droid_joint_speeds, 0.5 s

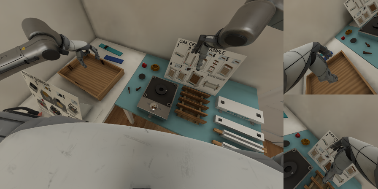R joints 72 69 -55 123 -116 83 -111, 547 -191 318, 0 0 -100, 100 0 0, 104, tips 9 -10 133, 25 112 135, 7 113 135, -11 113 131. L joints 3 82 -4 136 68 -61 26, 499 387 252, -1 1 -100, -91 41 1, 72, tips 11 -7 134, 25 -96 136, 6 -95 135, -10 -44 72. Torso joints 785. Base. Head 10 62. Camera 118 12 664, 46 8 -88, 18 -98 0

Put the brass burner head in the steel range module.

[-0.23, 0.46, 0.07, -0.01, 0.16, -0.37, -0.34, 0.00, 0.000, 0.000, 0.000, 0.000, 0.000, 0.000, 0.000, 0.000, 0.000, 0.000, 0.000, 0.000, 0.51, -0.31, -0.51, -0.13, -0.11, -0.11, -0.17, 0.28, 0.000, 0.000, 0.000, 0.000, 0.000, 0.000, 0.000, 0.000, 0.000, 0.000, 0.000, 0.000, -0.003, 0.000, 0.000, 0.000, 0.00, 0.00]
